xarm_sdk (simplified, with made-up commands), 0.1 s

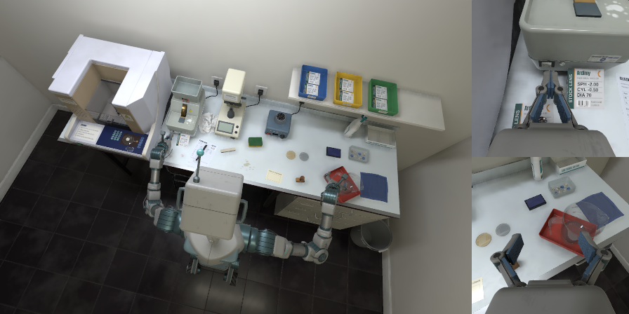R 475 -600 211, 73 -37 -57, -43 -90 4, 96. L 585 459 53, 87 0 -49, 0 -100 0, 0. Base. Camera -80 -56 1496, 39 4 -92, 22 -97 5
right.set_servo_cartesian([475.0, -600.5, 211.2, 175.9, -55.0, -22.1])
right.set_gripper_position(850)
left.set_servo_cartesian([584.5, 459.5, 52.6, -179.7, -60.7, -0.5])
left.set_gripper_position(0)
base.move(0.0, 0.0, 0.0)

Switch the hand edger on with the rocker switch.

right.set_servo_cartesian([474.7, -600.4, 211.3, 176.0, -55.0, -22.1])
left.set_servo_cartesian([593.2, 458.9, 52.9, -180.1, -61.0, -0.4])
base.move(0.1, 0.0, 0.0)
